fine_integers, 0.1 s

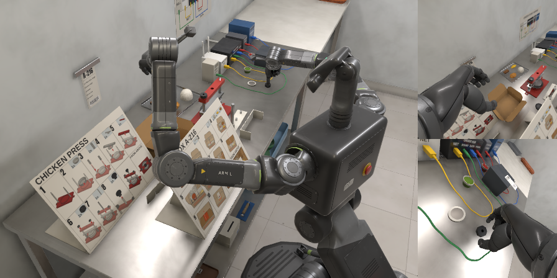R 658 -439 38, 0 0 -100, 62 -78 0, 30, tips 15 16 125, 15 78 125, 6 44 74, -10 40 66, -22 39 60. L 482 305 442, 16 -37 -91, -99 0 -17, 50, tips 15 -14 124, 21 -79 126, 4 -79 125, -12 -80 122, -28 -81 109. Base. Camera -385 873 1031, 58 -50 -64, -66 -75 0
65828,-43932,3752,-29659,-10317,28,3015,1498,1557,12467,1519,7794,12548,606,4351,7408,-991,4024,6588,-2165,3906,5982,48187,30525,44203,20411,-21108,5813,5049,1535,-1396,12408,2072,-7941,12565,415,-7949,12505,-1247,-8013,12212,-2810,-8133,10905,0,0,0

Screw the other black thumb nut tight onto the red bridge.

65936,-44002,2200,-29663,-10319,45,2266,1519,2052,12466,1519,7290,12548,585,4395,7394,-991,4024,6592,-2144,3908,5994,48206,30527,44191,20412,-21108,5807,5027,1539,-1415,12407,2069,-7949,12529,420,-7984,12488,-1244,-8030,12214,-2804,-8150,10903,4,3,-2
